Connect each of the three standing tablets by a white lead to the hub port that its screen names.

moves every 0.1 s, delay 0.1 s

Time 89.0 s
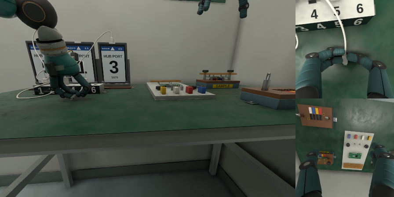C515 R559458350501600501403501477126t500425646i512574647m488574647e605426296 L440524347499592538600503494004t500511627i512493630m488489630e388454274

L500495500t500480486
L500492500
L500490500
L500489500
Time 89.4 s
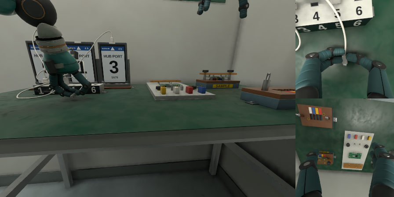C515 R559458350501600501403501477126t500425646i512574647m488574647e605426296 L440522347499592538600503494003t500511627i512493630m488489631e388453273

L500487500
L501489500
hold
L500499500
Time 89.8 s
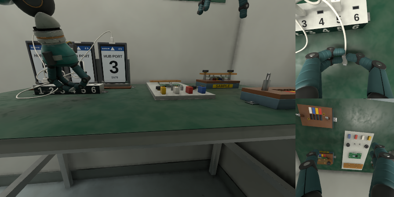C515 R559458350501600501403501477126t500425646i512574647m488574647e605426296 L440517347499592538600503494003t500511627i512493630m488489631e388451273

hold
hold
L500507500
L500513500
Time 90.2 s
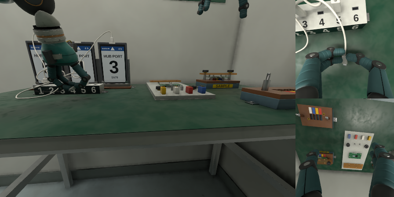C515 R559458350501600501403501477126t500425646i512574647m488574647e605426296 L440517347499592538600503494003t500511627i512493630m488489631e388451273

L500515499
L500512500
L500508500
L500505500t500480485i500518488
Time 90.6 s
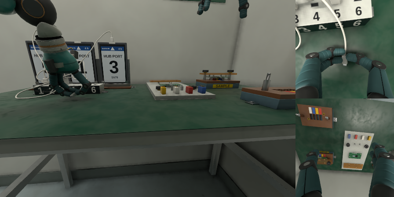C515 R559458350501600501403501477126t500425646i512574647m488574647e605426296 L440523347499592538600503493003t500511627i512493630m488489631e388454274

Lt500486490i500512492m500515491
Lt500498498i500499498m500503497
Lt500507502i500489501m500494500
L500500500t500509503i500488501m500492500
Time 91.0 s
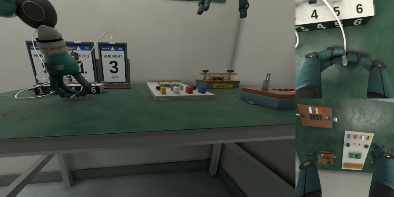C515 R559458350501600501403501477126t500425646i512574647m488574647e605426296 L440524347499592538600503494005t500512628i512492629m488488631e388454274

Lt500509503i500489502m500492500
Lt500504501i500495501m500496500
Li500499500m500499500
Lt500499499m500501500
L500501498
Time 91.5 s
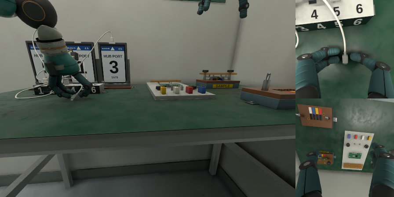C515 R559458350501600501403501477126t500425646i512574647m488574647e605426296 L440524347499592538600503494023t500521630i512481631m488481631e388454274

L500501496
hold
hold
hold
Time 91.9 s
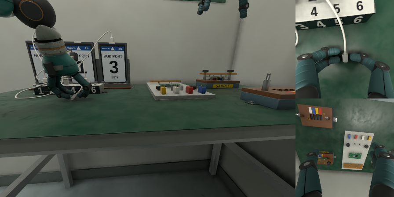C515 R559458350501600501403501477126t500425646i512574647m488574647e605426296 L440524346499592538600503494022t500520629i512481631m488481631e387454273

L500499501503496499500
L501498501506492498500e500497499
hold
L501499500502498499500
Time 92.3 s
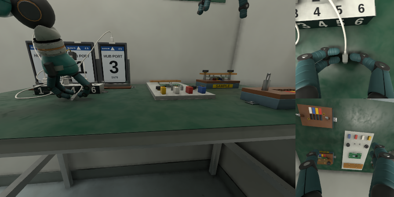C515 R559458350501600501403501477126t500425646i512574647m488574647e605426296 L440524346498591542600502500022t500520629i512481631m488481631e387454273

hold
Lt500495500i500505500m500505500
hold
Li500505500m500505500
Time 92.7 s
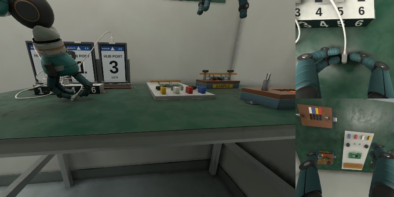C515 R559458350501600501403501477126t500425646i512574647m488574647e605426296 L440524346498590543600501501020t500519629i512482631m488482631e387454273

Lt500497500i500505500m500505500
Lt500497500i500505500m500505500
Lt500497500i500505500m500502500
Lt500502500i500505500m500499500
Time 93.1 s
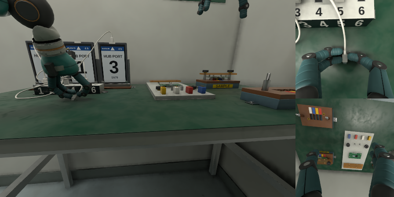C515 R559458350501600501403501477126t500425646i512574647m488574647e605426296 L440524346498590543600501501009t500514630i512488631m488488631e387454273

Li500505500
Lt500500499i500500499m500501500
Lt500490495i500506496m500509496
Lt500481488i500512491m500516491
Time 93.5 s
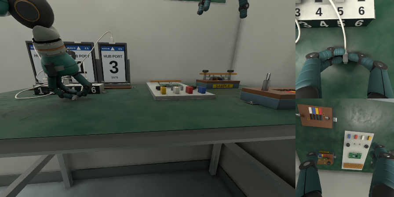C515 R559458350501600501403501477126t500425646i512574647m488574647e605426296 L440524346498590543600501501008t500515630i512493631m488488631e387454273

Lt500478483i500516488m500520487
L500499500i500512492m500521485
L499497500t500479484i500509495m500525483
L499493500
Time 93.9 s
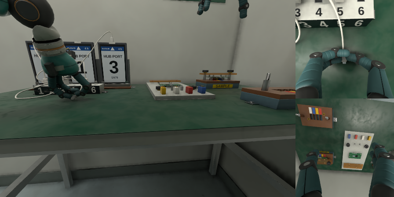C515 R559458350500600501403501477126t500425646i512574647m488574647e605426296 L440523346498590543600501501000t500510628i512502624m488486632e387454273

L500490500i500509495m500527482
L500488500t500479485m500528481
L500487501
L500489500t500485491i500508496m500526480
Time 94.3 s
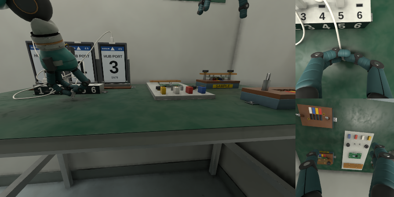C515 R559458350500600501403501477126t500425646i512574647m488574647e605426296 L440520346498590543600501501000t500503623i512504624m488487635e386452272

L500495500t500489496i500510497m500521482
Lt500491499i500511496m500518484
Lt500491498i500512495m500518483
Lt500491496i500513493m500519482
